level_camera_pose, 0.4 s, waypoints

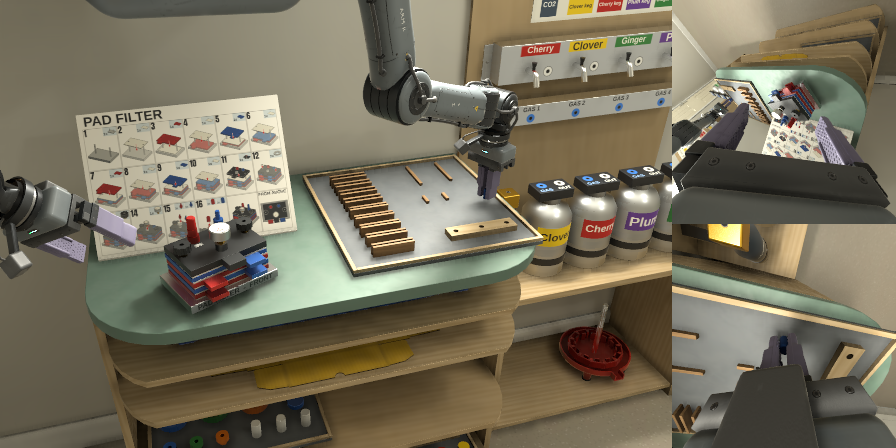R 339 693 1305, 0 100 0, 63 0 -78, 13. L -347 491 779, 49 73 47, -87 43 25, 94. Base. Camera 735, -1 51 86, 100 1 0
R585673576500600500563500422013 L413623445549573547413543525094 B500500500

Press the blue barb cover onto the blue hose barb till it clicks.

R547663572501600500578499437009
